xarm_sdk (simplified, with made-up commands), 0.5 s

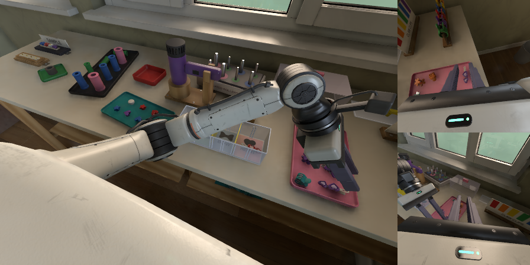R 465 -273 229, 78 45 -43, 50 -87 0, 18. L 419 -202 71, -2 -72 -69, -100 2 0, 31. Base. Head 25 52. Camera 138 33 425, 56 27 -78, 43 -90 0
right.set_servo_cartesian([465.0, -273.0, 228.6, -179.9, -64.8, 29.8])
right.set_gripper_position(120)
left.set_servo_cartesian([419.4, -201.9, 71.3, -179.9, -46.1, -91.4])
left.set_gripper_position(208)
base.move(0.0, 0.0, 0.0)
head.move(25.4, 51.7)

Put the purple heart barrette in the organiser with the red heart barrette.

right.set_servo_cartesian([465.0, -273.3, 228.5, -179.9, -64.8, 29.8])
left.set_servo_cartesian([419.8, -200.5, 67.3, -179.9, -46.1, -91.3])
base.move(-0.2, 0.0, 0.0)
